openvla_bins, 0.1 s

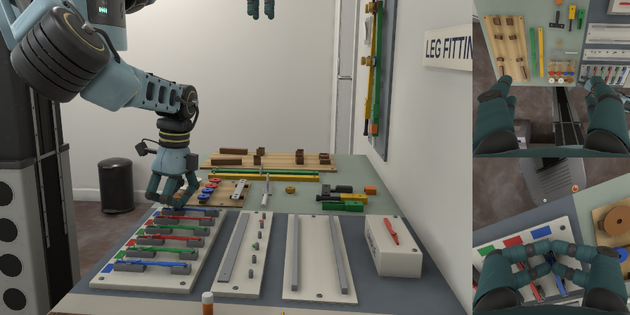R -130 104 915, -7 96 26, 45 -20 87, 0, tips 19 -7 108, 19 7 108, -19 8 109, -19 -8 109. L 58 -335 1035, 1 97 23, -13 23 -97, 112, tips 19 66 131, 19 -66 131, -19 -66 131, -19 66 131. Base. Camera 316, -1 -97 -23

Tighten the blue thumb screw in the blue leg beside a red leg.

131 128 129 128 168 138 0 128 128 128 128 128 128 128 128 128 128 128 128 128 128 128 128 128 128 255 128 128 128 128 128 128 128 128 128 128 128 128 128 128 128
